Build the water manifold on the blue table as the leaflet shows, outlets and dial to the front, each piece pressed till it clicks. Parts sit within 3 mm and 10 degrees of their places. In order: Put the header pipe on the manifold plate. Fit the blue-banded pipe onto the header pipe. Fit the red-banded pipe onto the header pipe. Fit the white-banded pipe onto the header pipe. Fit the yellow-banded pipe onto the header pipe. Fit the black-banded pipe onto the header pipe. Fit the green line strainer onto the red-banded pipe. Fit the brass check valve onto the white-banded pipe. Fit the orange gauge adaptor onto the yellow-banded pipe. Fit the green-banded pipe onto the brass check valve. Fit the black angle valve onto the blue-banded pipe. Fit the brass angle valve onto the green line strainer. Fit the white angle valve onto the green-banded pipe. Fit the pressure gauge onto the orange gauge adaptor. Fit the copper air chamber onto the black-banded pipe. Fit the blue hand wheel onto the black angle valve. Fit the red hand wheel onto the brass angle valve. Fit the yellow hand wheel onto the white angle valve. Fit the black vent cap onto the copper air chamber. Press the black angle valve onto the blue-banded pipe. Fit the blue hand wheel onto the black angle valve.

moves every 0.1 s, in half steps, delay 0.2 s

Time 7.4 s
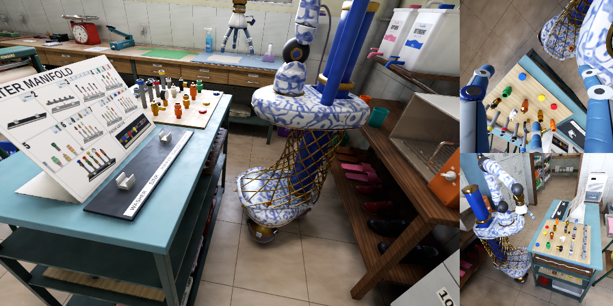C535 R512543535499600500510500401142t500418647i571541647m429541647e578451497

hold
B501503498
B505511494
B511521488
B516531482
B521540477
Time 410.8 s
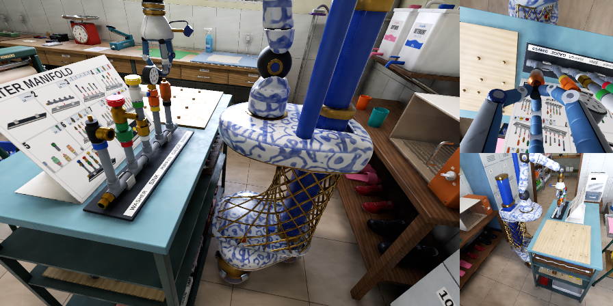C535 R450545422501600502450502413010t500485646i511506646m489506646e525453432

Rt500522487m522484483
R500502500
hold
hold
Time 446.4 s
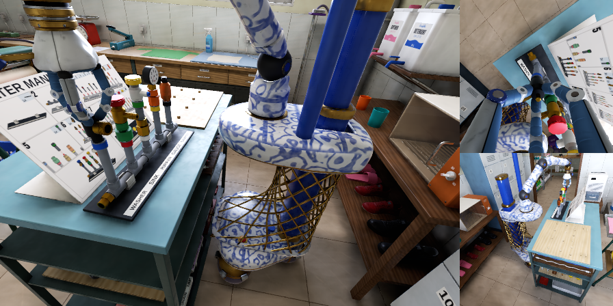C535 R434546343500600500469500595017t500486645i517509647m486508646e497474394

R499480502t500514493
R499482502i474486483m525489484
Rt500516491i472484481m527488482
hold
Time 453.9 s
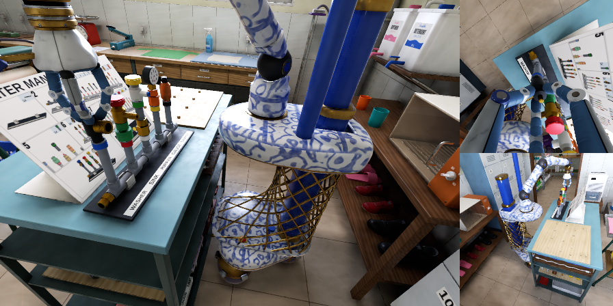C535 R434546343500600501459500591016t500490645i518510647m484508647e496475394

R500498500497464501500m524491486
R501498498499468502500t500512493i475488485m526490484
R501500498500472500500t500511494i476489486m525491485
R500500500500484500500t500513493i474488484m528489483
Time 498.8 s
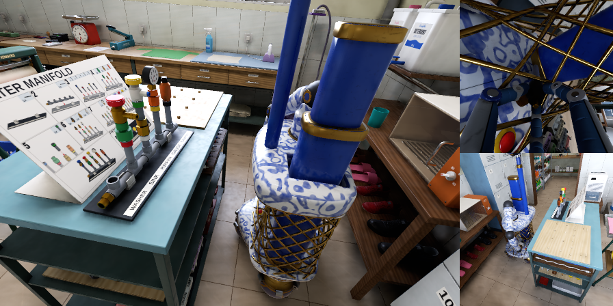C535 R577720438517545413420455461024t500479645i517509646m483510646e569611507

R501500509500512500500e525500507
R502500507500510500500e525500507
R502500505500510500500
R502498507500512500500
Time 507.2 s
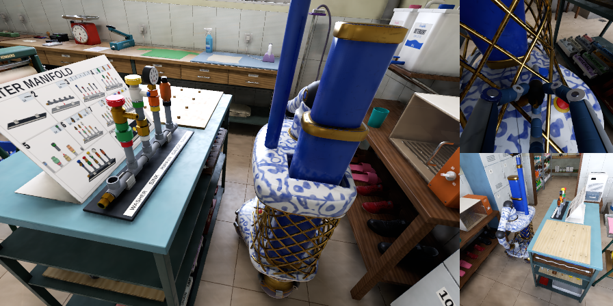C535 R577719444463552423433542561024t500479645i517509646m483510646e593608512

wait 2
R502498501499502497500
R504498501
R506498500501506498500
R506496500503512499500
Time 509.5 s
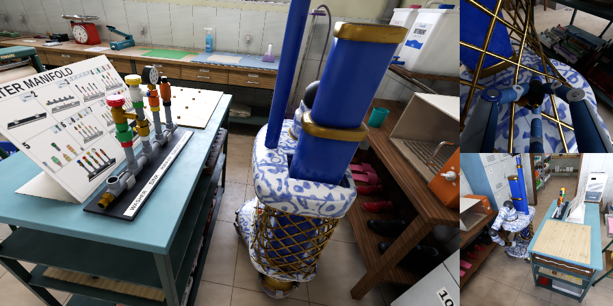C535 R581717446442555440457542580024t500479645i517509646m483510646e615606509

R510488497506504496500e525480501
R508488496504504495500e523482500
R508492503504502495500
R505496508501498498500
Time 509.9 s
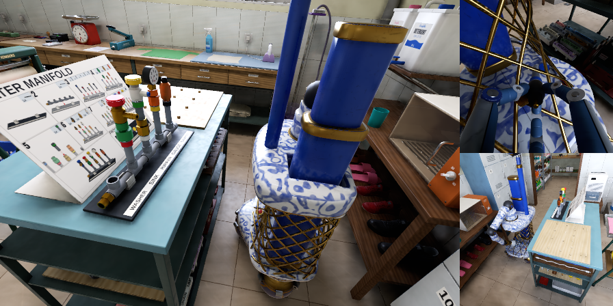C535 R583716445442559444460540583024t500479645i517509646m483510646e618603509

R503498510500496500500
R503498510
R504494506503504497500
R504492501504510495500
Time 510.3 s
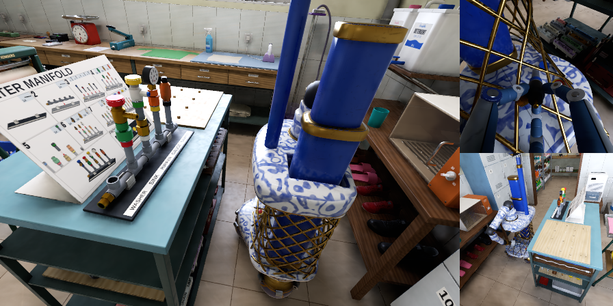C535 R584715447444561444460539583024t500479645i517509646m483510646e619601510

R501496498501510498500
R499502497499508504500
R499506497496508505500
R497506497496508505500
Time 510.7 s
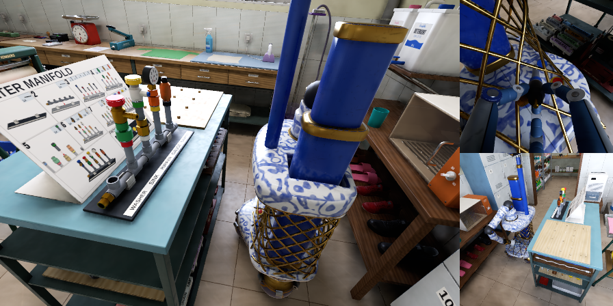C535 R585714447442562448465539585024t500479645i517509646m483510646e623599509

R497506497497506503500
R497506497497506503500
R495506496496508505500
R495506496498508506500
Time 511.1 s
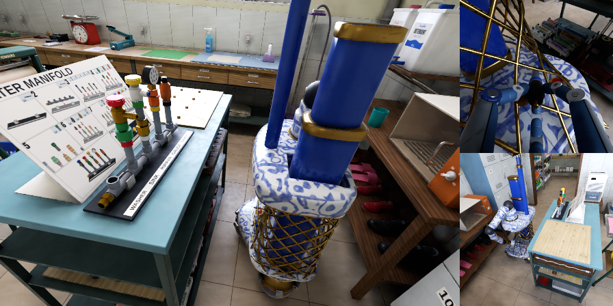C535 R584716447437559450469540586024t500479645i517509646m483510646e624602507

R497506497499506504500
R498506495497506503500
Rt500521489i476484484
hold
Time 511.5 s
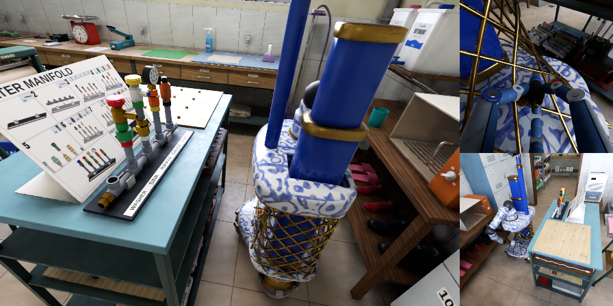C535 R583717446433556452472541587024t500479645i517509646m483510646e626605504

hold
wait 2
R500502500494506498500
R501504498487512495500
R499504496485514495500
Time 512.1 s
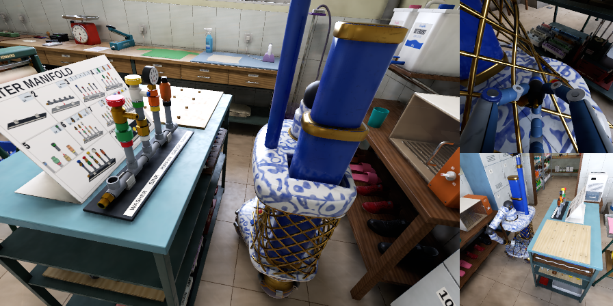C535 R583717446432555452473542587024t500479645i517509646m483510646e626606503

R499504497487512495500
R498504499490510498500
R498504499495506502500
R499504497504500506500
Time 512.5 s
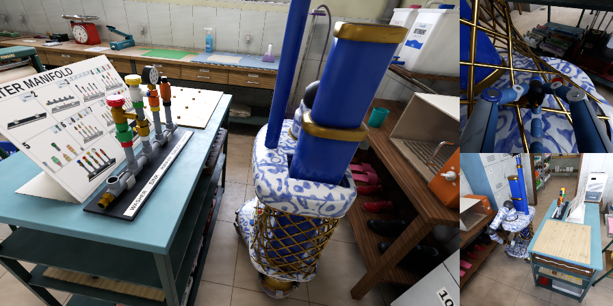C535 R583718445429553453483551584024t500479645i517509646m483510646e626608502

R497502497510494508500
R498502499513492511500
R498500499511494510500
R498502495505498508500e528504476
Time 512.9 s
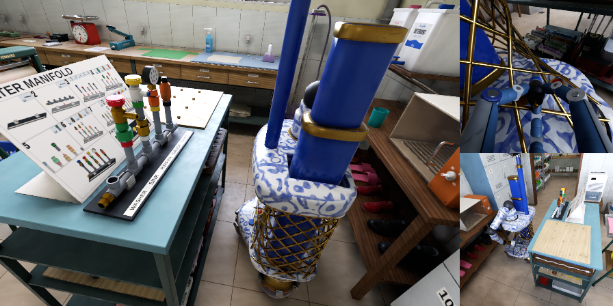C535 R582719445427551454479547586024t500479645i517509646m483510646e626610500

R498504495502502507500e551504459
R499504496506502507500e549504460
R499502496514496509500e534500470
R499500496517494511500e529500472
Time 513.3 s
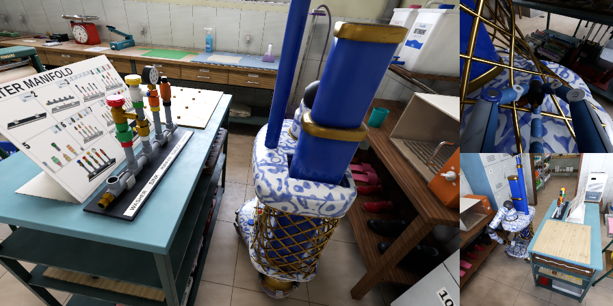C535 R582720444424548456476542588024t500479645i517509646m483510646e633611495

R499500496517494511500e530500470
R500500494519492511500e534500466
R500498494521492512500e537498456
R500498494519492511500e544498444
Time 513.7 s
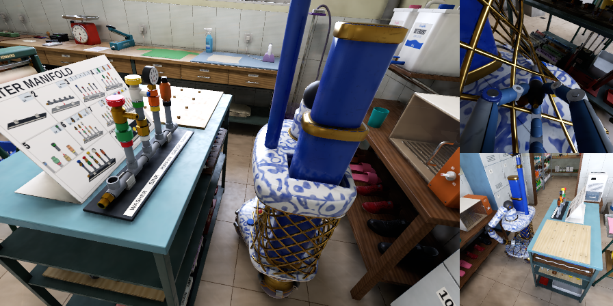C535 R582720443423548459469529591024t500479645i517509646m483510646e640611488

R499498496519494511500
R501498498512496507500
hold
R500500500
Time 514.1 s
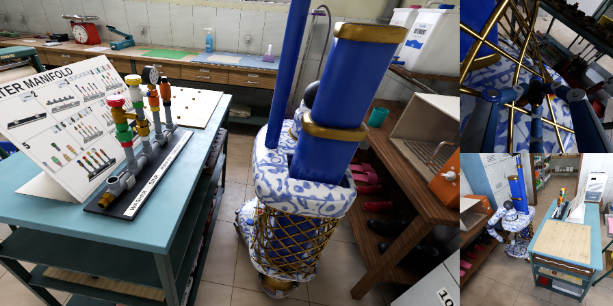C535 R582720442421548462463512592024t500479645i517509646m483510646e648611478

hold
hold
R499500502491504495500e499500502
R501500504480506491500
R501500504476506489500
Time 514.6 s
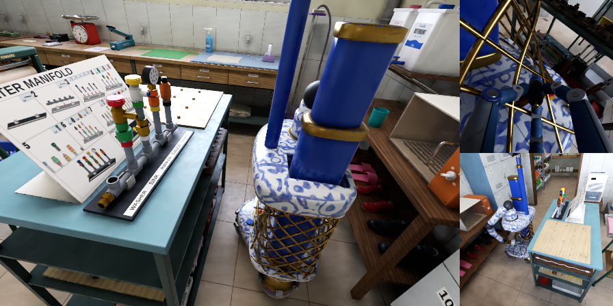C535 R582720442421548461463513592024t500479645i517509646m483510646e648611477

R499500504479506488500
R499500504481506489500e491500512
R501500504483508489500
R501500504483508489500
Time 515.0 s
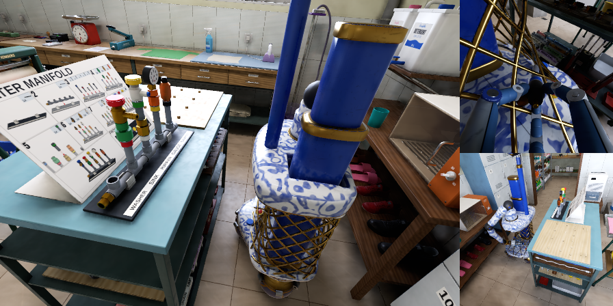C535 R581720443423548457469530590024t500479645i517509646m483510646e645611481

R501498504484506490500
R500496506492502493500
R502494507498496495500
R502496505496498494500
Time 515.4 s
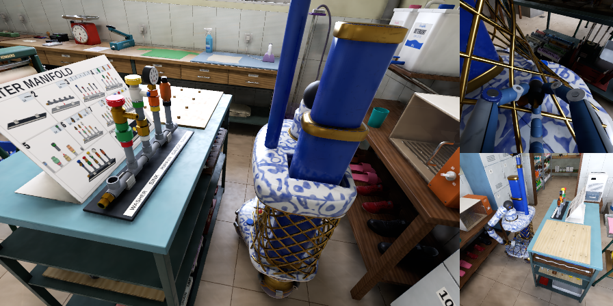C535 R582720444425549455476543587024t500479645i517509646m483510646e644611484

R503496503490504492500
R502496501488508491500
R502498501489508490500
R504496501
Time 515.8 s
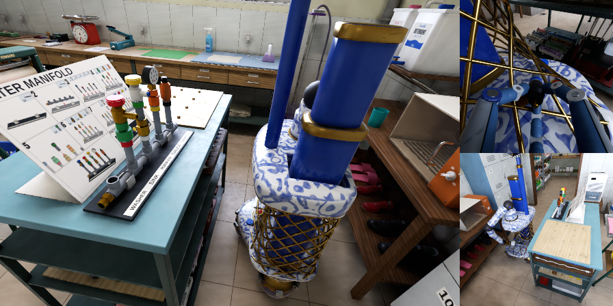C535 R582719445427550454479548585024t500479645i517509646m483510646e642609487

R504494501499498496500
R503494503507492498500
R501494503511488504500
R499494502514486507500
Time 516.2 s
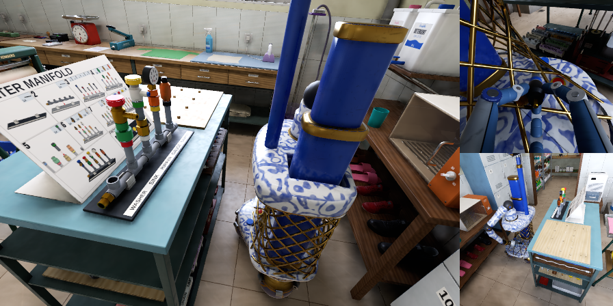C535 R583718445429553453483551584024t500479645i517509646m483510646e642607489

R499494502512488507500
R504494506504496501500
R510496508495504496500
R512496507490508492500
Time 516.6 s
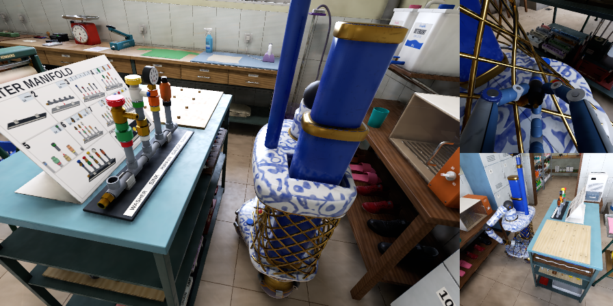C535 R583717445431554452473543586024t500479645i517509646m483510646e643605490

R515496505490508492500
R515496505489508494500
R517496506491506495500
R518492509
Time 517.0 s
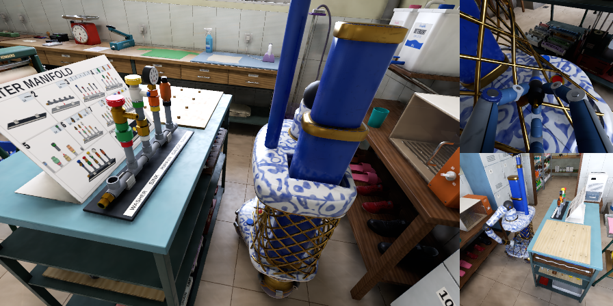C535 R586717447431555452480550584024t500479645i517509646m483510646e643604492

R517488511
R517486511
R519486511
R520484514
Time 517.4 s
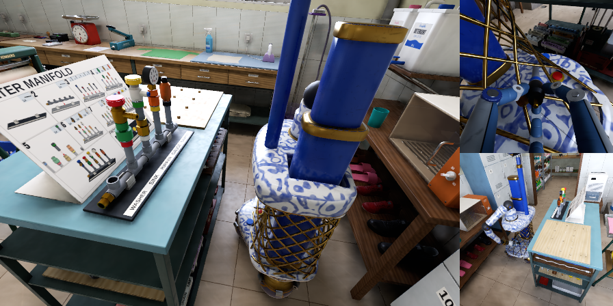C535 R590715449432555452483552583024t500479645i517509646m483510646e643602493

R522482516
R524482517
R524480517
R525478518
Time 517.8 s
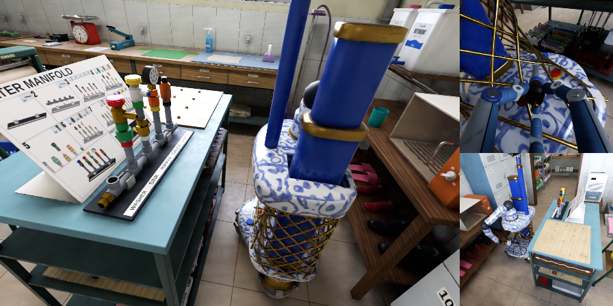C535 R594711452432555452483552583024t500479645i517509646m483510646e645597494

R529478519
R529476521
R530476522
R530476522
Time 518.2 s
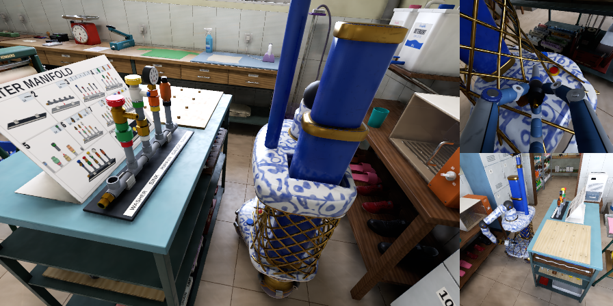C535 R600707456432555452483552583024t500479645i517509646m483510646e647592495

R530474522e500476511
R532474524
R530474522
R534472523
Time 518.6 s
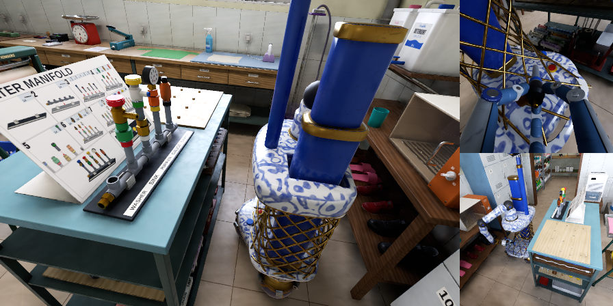C535 R607701461432555452483552583024t500479645i517509646m483510646e648586497

R537470526
R538470529
R537472526
R522482515
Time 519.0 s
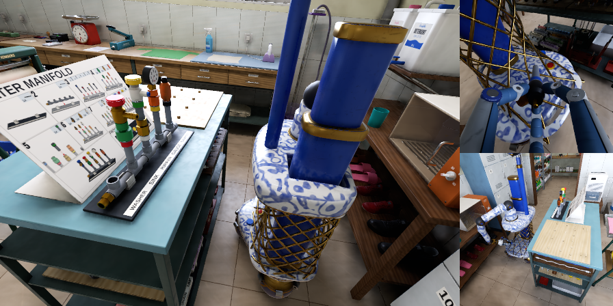C535 R615695466432555452483552583024t500479645i517509646m483510646e649580498

hold
hold
hold
hold
R476492530504486501500
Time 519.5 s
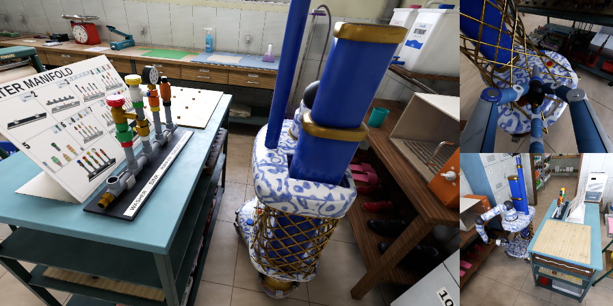C535 R619692469432555452483552583024t500479645i517509646m483510646e649577498

R453486558508474501500
R444484565510468502500
R445484563510468502500
R443484562510468502500
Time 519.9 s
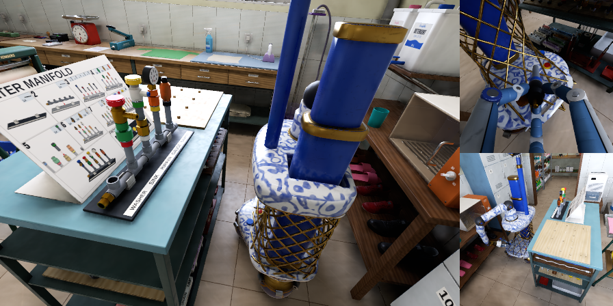C535 R612690477438556446472549583024t500479645i517509646m483510646e644575503

R444484560509468503500
R442484560509466503500
R440486555509468503500
R426494535508470501500
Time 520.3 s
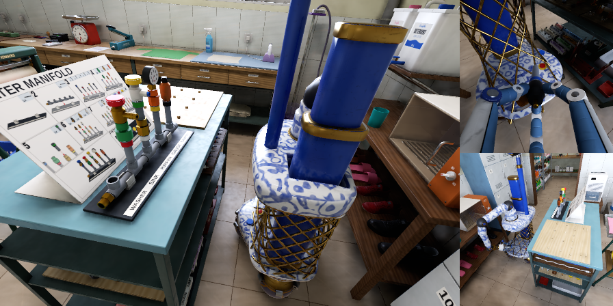C535 R600687490452560436451543576024t500479645i517509646m483510646e629570514

R410504518507470498500
R404508507507472498500
R401506502507472498500
R404506501508472496500
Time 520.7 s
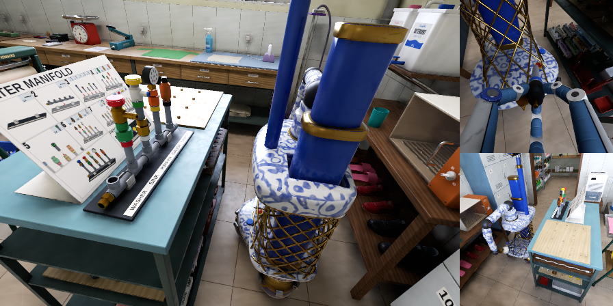C535 R583687497468564430435538565024t500479645i517509646m483510646e611567521

R404508499510472497500
R403508497509472499500
R409510492509472499500e398502493
R429516472508476501500e410504489
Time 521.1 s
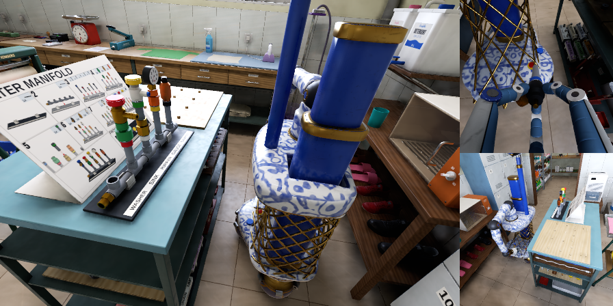C535 R563688497484569429423536552024t500479645i517509646m483510646e590567524

R446522448508480501500e428504487
R457524437508482501500e437510486
R459524436509482499500e442508483
R461524437509480499500e435514479
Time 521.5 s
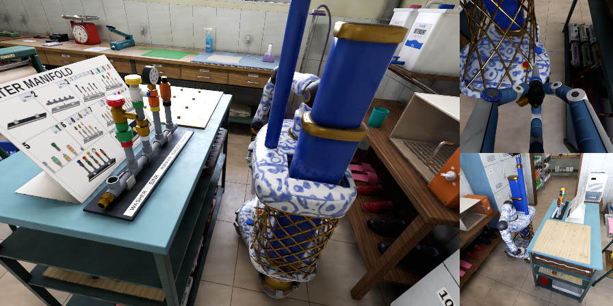C535 R548693489497573432414534539024t500479645i517509646m483510646e570568522

R461524437508480501500
R460526434508482503500
R464524440508484503500
R480514461504488499500
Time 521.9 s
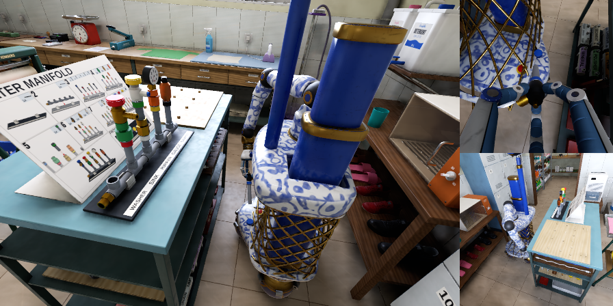C535 R540699475507577437409531528024t500479645i517509646m483510646e556571517

R494502487
hold
hold
hold
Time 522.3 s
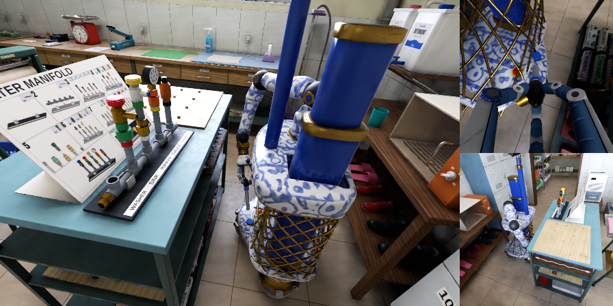C535 R536701469511579439408531523024t500479645i517509646m483510646e547573513

R496498492502486507500
R494498483506472513500
R492498480507466515500
R495498479505466515500
R496498477506466513500
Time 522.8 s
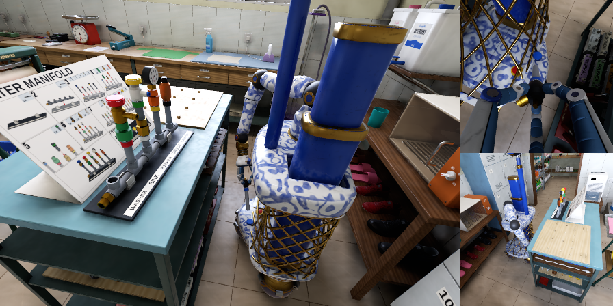C535 R535701467513581442404526514024t500479645i517509646m483510646e545572511

R496496477506466513500
R497496478505466515500
R499498478505466515500
R499500478504466512500
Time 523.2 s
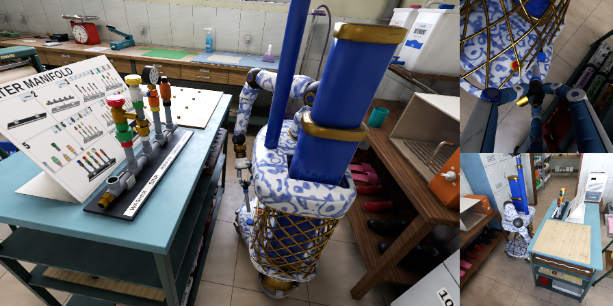C535 R534701462519585450402515489024t500479645i517509646m483510646e537569506

R499498478504466512500
R500498477504466512500
R503500475504466512500
R504500478504466512500
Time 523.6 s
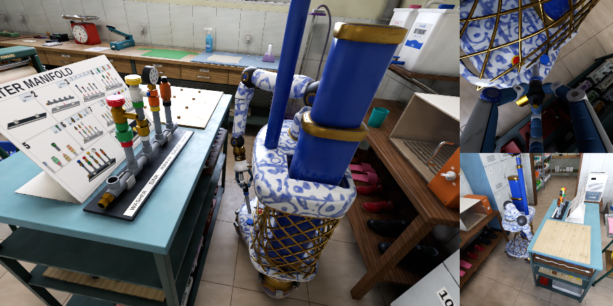C535 R534701458522588459407506464024t500479645i517509646m483510646e530567500

R506500479503464514500
R506500479503464514500
R506500479502468511500t500520490i475484483
R504502482502480505500
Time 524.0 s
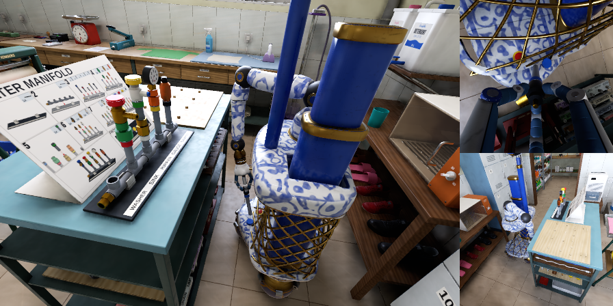C535 R535701453523592467419499441024t500479645i517509646m483510646e522565492

R504504489
R505504491
R505504491
R503504491
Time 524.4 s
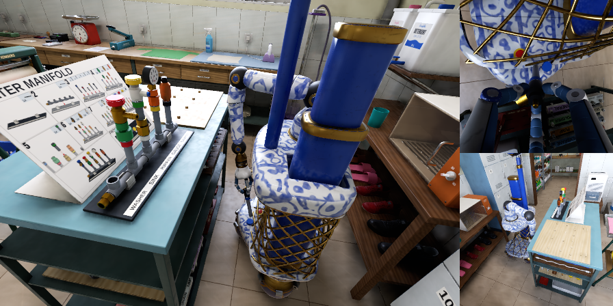C535 R535702449523593472430496429024t500478646i517509646m483510646e517564484

R503504491
R501502492
R500500494500502500500
R499500496503512497500
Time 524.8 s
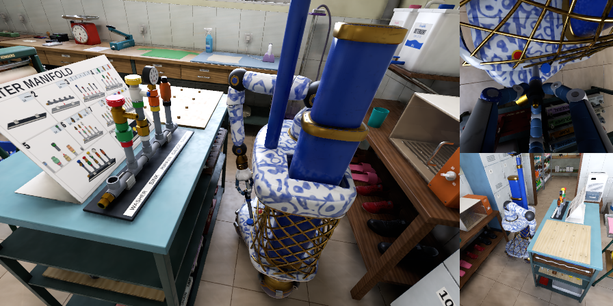C535 R536703447523593472429496429024t500478646i517509646m483510646e516566482

R501500496507522494500
R501498498507528492500
R499500497507530492500
R499500497507530492500
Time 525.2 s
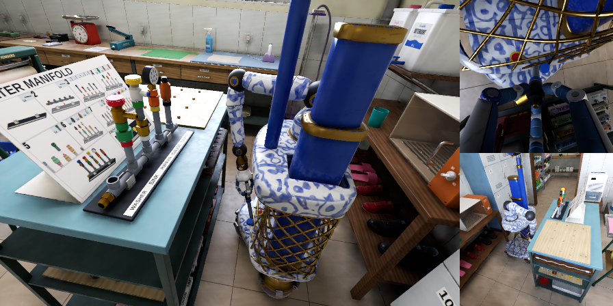C535 R536703446522594473424499435024t500478646i517509646m483510646e515566481

R501498498507530492500
R501500498507528492500
R499500497507528492500
R499498497506528489500
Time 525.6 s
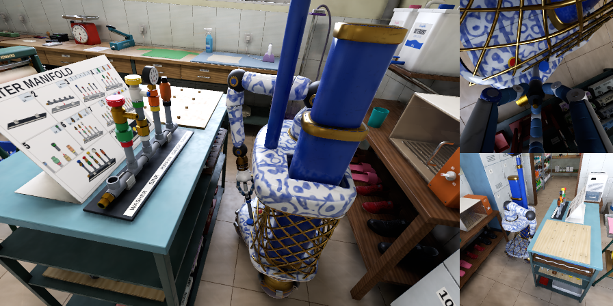C535 R536703446522594473411508455024t500478646i517509646m483510646e515566480

R501500498506528489500
R499500497507530492500
R499498497507530492500
R500498500507528492500
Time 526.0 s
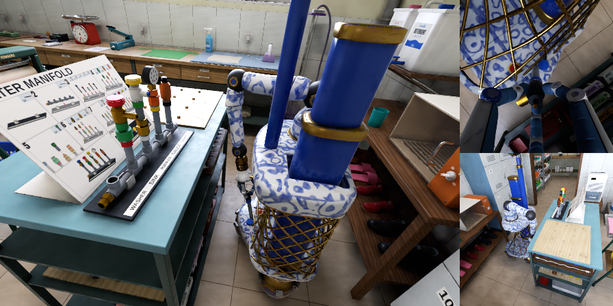C535 R536703445523593473404516475024t500478646i517509646m483510646e514566480

R500500500507528492500
R499500497507528492500
R499498497507528492500
R501498498507528492500
